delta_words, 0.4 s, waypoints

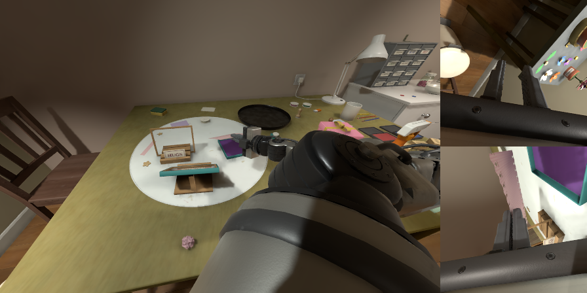R 59 351 512, -59 28 76, 1 94 -34, 1. L -552 299 -253, -59 78 -20, -62 -60 -50, 24. Base. Head -57 38. Camera 464, 0 62 79, 100 0 0

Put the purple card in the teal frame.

R right 48 down 29 away 40 tipaway 4 cw 16 tipright 10 close 1 L right 0 E500500
